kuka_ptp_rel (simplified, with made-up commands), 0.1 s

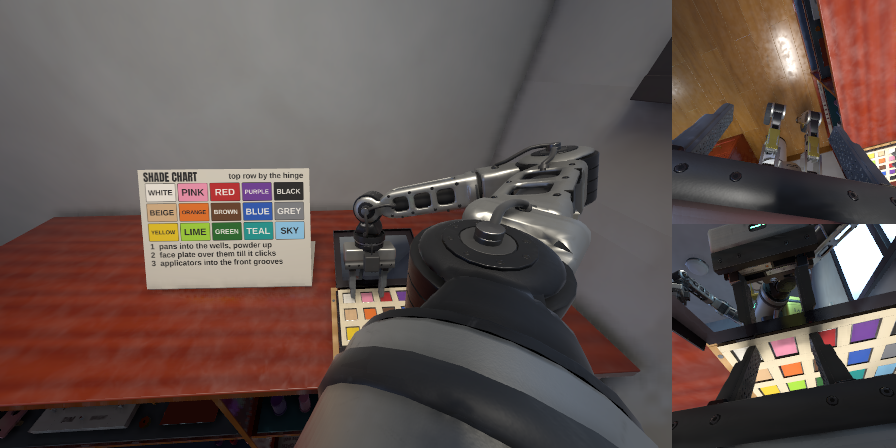R joints 83 112 -107 122 -84 75 64, 194 -420 28, -15 24 -96, -85 -53 0, 57. L joints 138 27 -114 81 -49 98 -133, 442 146 370, 0 0 -100, 0 -100 0, 110. Torso joints 336. Base. Head -60 34. Camera 84 -77 467, 41 -72 -57, -87 -50 0

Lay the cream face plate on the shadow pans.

R: PTP_REL {A1 -0.02, A2 0.06, A3 0.01, A4 0.08, A5 -0.11, A6 -0.07, A7 0.04}
R: GRIP(72.1)
